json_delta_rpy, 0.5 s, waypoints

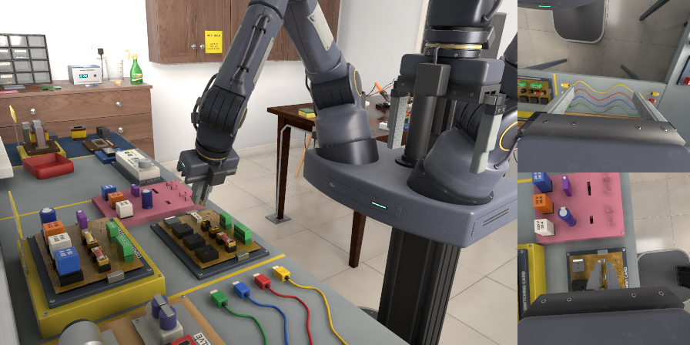R 487 -167 70, 0 -43 -90, -100 2 0, 9. L 361 256 265, 0 0 -100, 0 100 0, 110. Base. Camera 855 522 414, -57 -75 -35, -80 60 3

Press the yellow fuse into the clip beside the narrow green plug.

{"right": {"position": {"x": 13.4, "y": 66.7, "z": -9.6}, "rotation": {"roll": 0.1, "pitch": 0.0, "yaw": 0.0}, "grip": 0.00}, "left": {"position": {"x": 0.0, "y": 0.5, "z": -0.1}}, "base": {"forward": -0.2, "left": 0.0, "turn_left": 0.0}}
